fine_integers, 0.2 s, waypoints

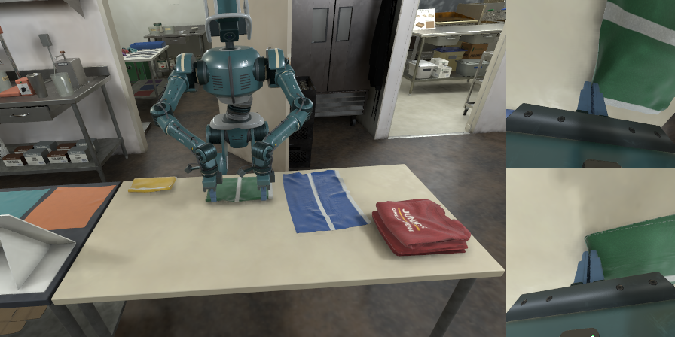R 559 -87 822, 1 1 -100, -100 0 -1, 2. L 566 113 822, -1 0 -100, -100 1 1, 3. Base. Camera 1466 78 1524, -85 0 -53, 3 100 -5
55907,-8694,82243,-22112,22169,9,225,56575,11330,82216,22091,-22306,-85,254,0,0,0

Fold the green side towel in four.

56007,-8688,82193,-22250,22110,-96,1725,56584,11313,82233,22154,-22275,-141,854,2,-12,-1
